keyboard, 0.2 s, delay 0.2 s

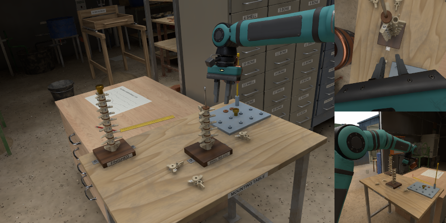R 152 430 950, -16 96 -24, -84 0 55, 29. Camera 605, -4 43 90, 99 10 0

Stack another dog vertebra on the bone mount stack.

> d28 f40 w4 i2 e2 l1
